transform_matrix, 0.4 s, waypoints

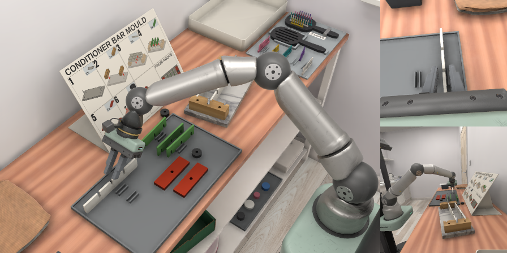R 608 362 75, 0 63 -77, 100 -1 0, 20. Camera -25 836 1062, 41 -55 -72, -80 -60 0
matrix: 0.003 1.000 0.004 0.608 0.775 -0.005 0.632 0.362 0.632 0.001 -0.775 0.075; gripper: 0.020

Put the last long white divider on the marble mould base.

matrix: 0.005 1.000 0.007 0.608 0.775 -0.008 0.632 0.374 0.632 0.002 -0.775 0.043
